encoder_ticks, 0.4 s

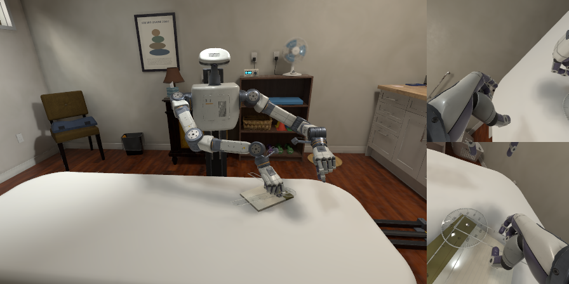R joints 63 -14 -76 55 32 -63 44, 597 218 43, 0 0 -100, 89 46 0, 22, tips 16 22 107, 17 71 107, 6 45 63, -11 43 56, -22 42 51. L joints 26 57 -18 95 59 -40 -6, 650 400 151, 44 0 -90, -85 32 -42, 51, tips 15 -2 124, 15 -92 125, 6 -43 74, -10 -41 66, -21 -39 59. Torso joints 543. Base. Camera 1426 -85 649, -93 4 -37, 6 100 -4
2765,1893,1186,2676,2416,1336,2547,22,16,22,107,17,71,107,6,45,63,-11,43,56,-22,42,51,2342,2698,1838,3125,2714,1591,1975,51,15,-2,124,15,-92,125,6,-43,74,-10,-41,66,-21,-39,59,543,0,0,2048

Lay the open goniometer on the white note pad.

2776,1907,1108,2671,2451,1388,2595,6,17,25,105,18,66,106,6,45,63,-11,44,56,-22,42,51,2341,2698,1839,3124,2714,1593,1974,51,15,-2,124,15,-92,125,6,-43,74,-10,-41,66,-21,-39,59,544,0,0,2048
